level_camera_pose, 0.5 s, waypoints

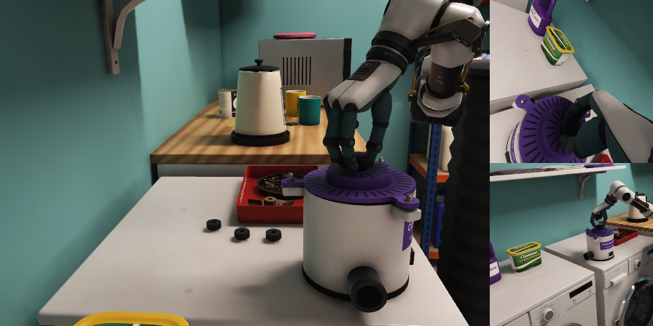R 158 171 584, 0 100 -1, -88 -1 -48, 21, tips 15 29 124, 24 65 125, 7 66 125, -10 43 56, -22 41 51. Base. Camera 354, -1 28 96, 100 3 0
R539543396500600499412499452021t500500500i500500500m500500500r500500500l500500500 B500500500

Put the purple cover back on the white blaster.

R539543396500600500413500451007t501512497i499494498m499493497r500500499
